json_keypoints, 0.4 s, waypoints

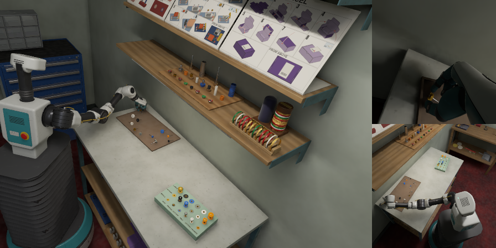R 710 -412 23, 7 5 -100, 55 -84 0, 8, tips 15 30 124, 15 64 125, 6 43 73, -10 40 65, -21 39 58. Base. Camera -1047 -942 1189, 82 7 -57, 18 -98 13
{"arm": {"points": [700.8, -418.0, 142.2, 701.9, -400.3, 22.7, 717.4, -424.1, 22.7], "thumb": [15.2, 30.2, 123.8], "index": [15.4, 64.0, 124.7], "middle": [6.3, 43.3, 72.6], "ring": [-9.8, 40.1, 64.8], "little": [-21.3, 39.1, 58.2]}, "base": [0.0, 0.0, 0.000]}

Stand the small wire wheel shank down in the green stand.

{"arm": {"points": [700.9, -417.9, 141.9, 702.2, -400.2, 22.3, 717.4, -423.9, 22.3], "thumb": [15.3, 31.4, 123.2], "index": [15.6, 63.5, 124.4], "middle": [6.3, 43.3, 73.6], "ring": [-9.8, 40.1, 65.8], "little": [-21.3, 39.1, 59.2]}, "base": [0.0, -0.1, 0.001]}
